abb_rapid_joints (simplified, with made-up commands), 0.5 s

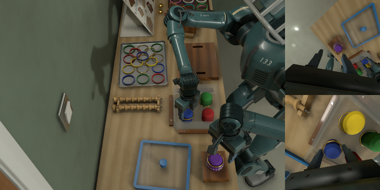R joints 109 14 -111 99 -73 71 -33, 419 -8 48, 1 1 -100, -93 -37 -1, 62. L joints 133 52 -112 90 -65 103 -130, 450 309 247, -1 0 -100, 25 -97 0, 60. Torso joints 255. Base. Camera 816 716 1209, -17 -60 -78, -92 37 -8
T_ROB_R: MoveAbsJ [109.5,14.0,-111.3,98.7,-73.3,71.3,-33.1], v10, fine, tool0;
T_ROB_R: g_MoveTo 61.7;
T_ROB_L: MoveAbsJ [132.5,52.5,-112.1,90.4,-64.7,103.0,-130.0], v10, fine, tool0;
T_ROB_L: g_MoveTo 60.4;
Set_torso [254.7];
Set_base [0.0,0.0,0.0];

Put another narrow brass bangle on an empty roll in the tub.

T_ROB_R: MoveAbsJ [106.3,13.2,-113.5,98.3,-76.6,68.5,-32.1], v80, fine, tool0;
T_ROB_R: g_MoveTo 76.7;
Set_base [-0.3,0.0,0.0];
